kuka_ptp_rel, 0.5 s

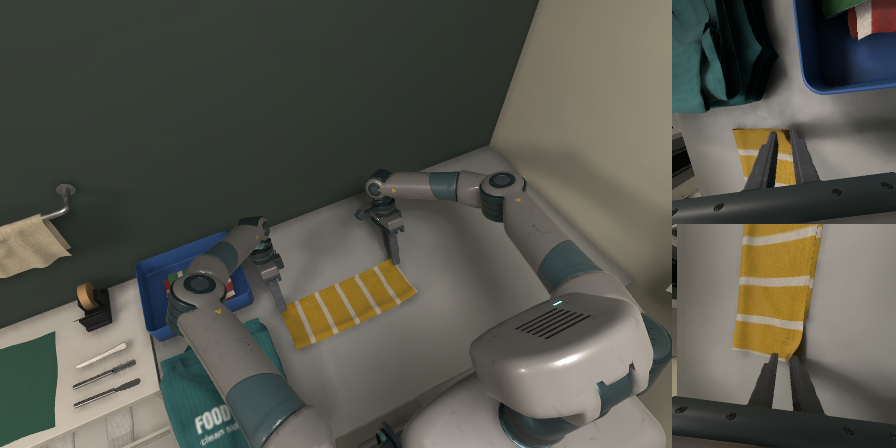R joints 76 21 -100 62 -77 91 -51, 615 -176 33, -45 0 -89, 89 0 -45, 20. L joints 84 20 -119 60 -62 83 -57, 619 202 32, -45 0 -89, 89 0 -45, 20. Torso joints 785. Base. Camera 47 241 1119, 56 -23 -79, -42 -91 -4

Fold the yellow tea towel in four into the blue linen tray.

R: PTP_REL {A1 -0.02, A2 -0.49, A3 0.09, A4 -1.32, A5 0.13, A6 0.34, A7 -0.81}
R: GRIP(34.7)
L: PTP_REL {A1 -0.16, A2 -0.54, A3 0.17, A4 -1.45, A5 0.22, A6 0.66, A7 -0.68}
L: GRIP(34.4)
